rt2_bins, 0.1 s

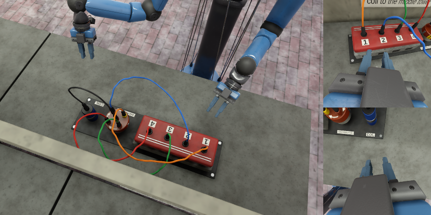R 436 -562 222, 42 10 -90, 25 -97 1, 30. L 526 57 201, 74 -28 -61, -36 -93 -1, 30. Base. Camera 929 -72 1007, -40 -10 -91, -30 95 3

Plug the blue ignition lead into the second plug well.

0 128 128 128 128 128 128 174 119 133 132 128 128 128 174 128 128 128
